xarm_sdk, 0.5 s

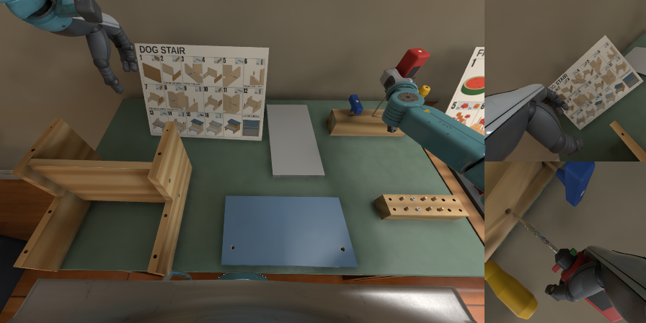R 699 -509 1012, 47 -88 -6, 88 47 1, 0, tips 29 26 126, 20 39 106, 5 31 95. L 494 244 1137, -1 0 -100, -100 -1 1, 59, tips 16 -9 124, 21 -83 125, 4 -83 125. Base. Camera 133 1 1369, 56 1 -83, 2 -100 0
right.set_servo_cartesian([699.5, -508.7, 1012.4, 170.1, 86.7, 108.2])
right.set_gripper_position(0)
right.move_thumb(29.1, 26.0, 125.7)
right.move_index(20.1, 39.4, 105.8)
right.move_middle(5.2, 31.4, 95.3)
left.set_servo_cartesian([493.8, 244.2, 1137.3, 179.2, 0.2, -89.6])
left.set_gripper_position(520)
left.move_thumb(15.6, -9.4, 123.9)
left.move_index(20.8, -83.2, 125.3)
left.move_middle(4.0, -83.1, 125.2)
base.move(0.0, 0.0, 0.0)

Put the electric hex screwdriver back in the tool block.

right.set_servo_cartesian([699.6, -509.9, 1004.3, 170.5, 86.4, 108.5])
right.move_thumb(31.4, 41.9, 123.2)
right.move_index(19.3, 33.1, 101.3)
right.move_middle(5.4, 28.9, 91.7)
left.set_servo_cartesian([493.8, 244.5, 1137.3, 179.2, 0.2, -89.6])
left.set_gripper_position(519)
left.move_thumb(15.5, -9.3, 123.9)
left.move_index(20.7, -83.4, 125.3)
left.move_middle(3.9, -82.8, 125.1)
